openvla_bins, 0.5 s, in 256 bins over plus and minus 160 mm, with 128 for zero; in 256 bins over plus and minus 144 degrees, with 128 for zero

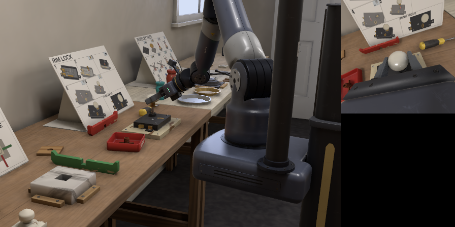R -72 -55 1655, -80 42 44, 35 -27 90, 51. Base. Camera 1266, 2 -96 -27

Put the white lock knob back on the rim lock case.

128 138 131 128 128 128 95 128 128 128
